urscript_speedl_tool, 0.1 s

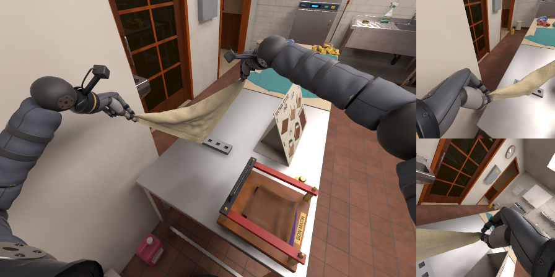R 132 286 618, -3 93 37, -7 -37 93, 0, tips 16 40 124, 17 55 125, 7 45 63, -10 43 56, -22 41 51. L -252 348 452, 48 86 15, 31 -1 -95, 0, tips 15 -38 125, 17 -52 126, 7 -45 63, -10 -43 56, -22 -42 51. Base. Head 14 45. Camera 689, 0 71 71, 100 0 0

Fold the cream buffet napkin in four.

speedl(in_tool([-0.068, -0.023, 0.085, 0.04, 0.00, 0.00]), a=5) # right
rq_move(255) # right
set_thumb([0.000, 0.000, 0.000]) # right
set_index([0.000, 0.000, 0.000]) # right
set_middle([0.000, 0.000, 0.000]) # right
set_ring([0.000, 0.000, 0.000]) # right
set_little([0.000, 0.000, 0.000]) # right
speedl(in_tool([0.043, -0.145, 0.071, -0.01, -0.29, 0.12]), a=5) # left
rq_move(255) # left
set_thumb([0.000, 0.000, 0.000]) # left
set_index([0.000, 0.000, 0.000]) # left
set_middle([0.000, 0.000, 0.000]) # left
set_ring([0.000, 0.000, 0.000]) # left
set_little([0.000, 0.000, 0.000]) # left
set_base([0.000, 0.000, 0.00])
set_head([0.00, 0.00])
